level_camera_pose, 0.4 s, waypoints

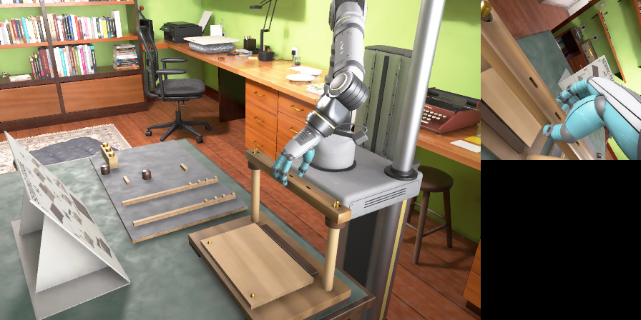R 110 394 766, -13 97 20, -87 -2 -49, 30, tips 12 17 105, 20 60 105, 5 60 105. Base. Camera 620, 0 42 91, 100 0 0
R527598442487597520413498451030t500500500i500500500m500500500 B500500500

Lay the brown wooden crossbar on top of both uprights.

R521588445487597519412498452044t500492500i500508500m500508500
